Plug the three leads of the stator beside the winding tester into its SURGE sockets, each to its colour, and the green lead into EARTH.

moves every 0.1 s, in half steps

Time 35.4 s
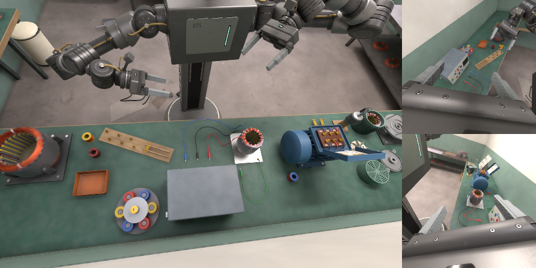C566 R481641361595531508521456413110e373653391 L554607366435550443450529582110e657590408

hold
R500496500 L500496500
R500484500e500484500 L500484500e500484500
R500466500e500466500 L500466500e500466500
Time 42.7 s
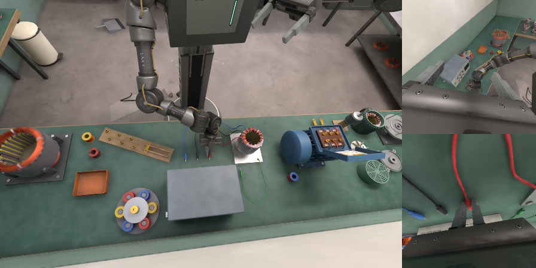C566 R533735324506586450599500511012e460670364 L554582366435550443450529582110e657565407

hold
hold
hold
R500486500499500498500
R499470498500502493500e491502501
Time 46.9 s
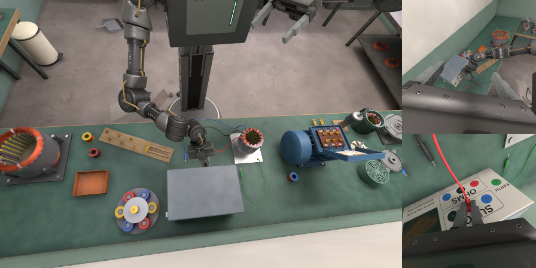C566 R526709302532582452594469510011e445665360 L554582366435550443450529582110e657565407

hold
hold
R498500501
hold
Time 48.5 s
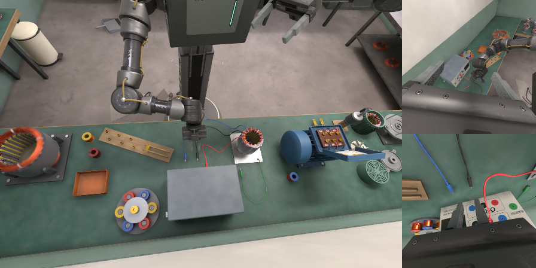C566 R512716325509587451599496511026e445648347 L554582366435550443450529582110e657565407

R492562510502500511500e512520511
R498542504501500506500e505526516
R500520500
R500506500
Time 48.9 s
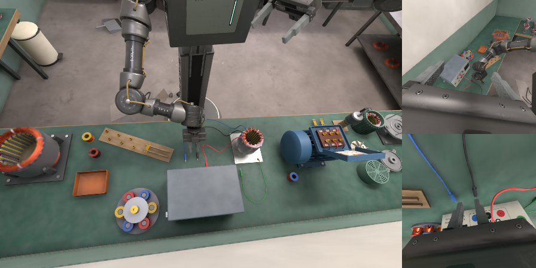C566 R511724325505587452599500511026e447652350 L554582366435550443450529582110e657565407

hold
hold
R510512494
R521526489
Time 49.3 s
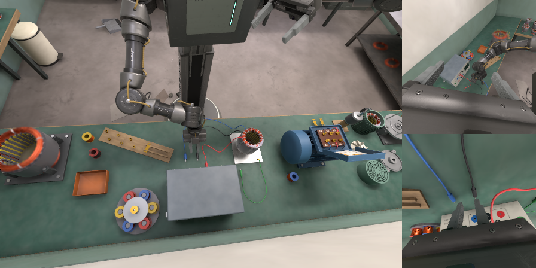C566 R513726325505587452599500511026e447652350 L554582366435550443450529582110e657565407

R526538489
R523544488498500501500
R515538493
R506530499
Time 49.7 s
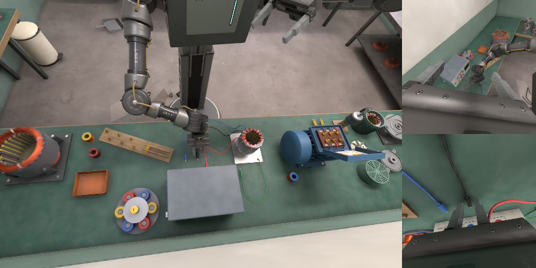C566 R517734323505587451599501511026e451654351 L554582366435550443450529582110e657565407

hold
R498506501
hold
R500500500500500500474
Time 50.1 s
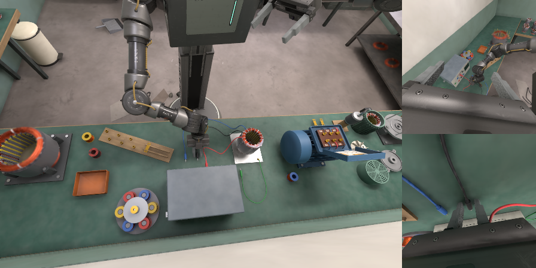C566 R517735323505587451599501511026e451655352 L554582366435550443450529582110e657565407

R500498500
hold
hold
hold
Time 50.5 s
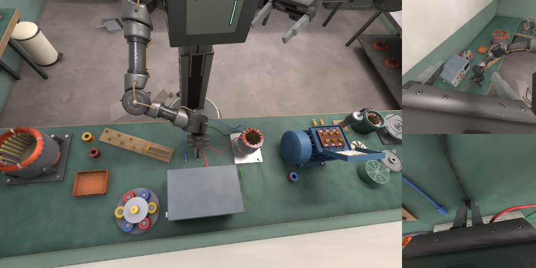C566 R517735323505587451599500511011e451655352 L554582366435550443450529582110e657565407

hold
R500484500500500496500
R500464500501500490500e479486492
R497434499502500485500e464476487
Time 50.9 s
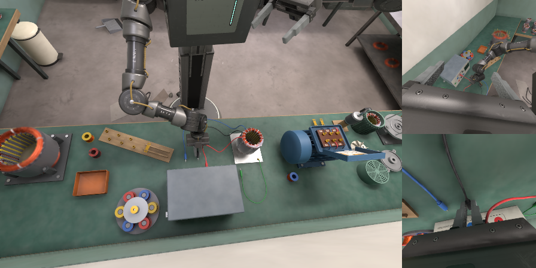C566 R517732323508587451599497511011e448654351 L554582366435550443450529582110e657565407

R498410501502500480500e455470485
R497396499501500476500e449464487
R499396498503500475500e451460486
R497404488504500472500
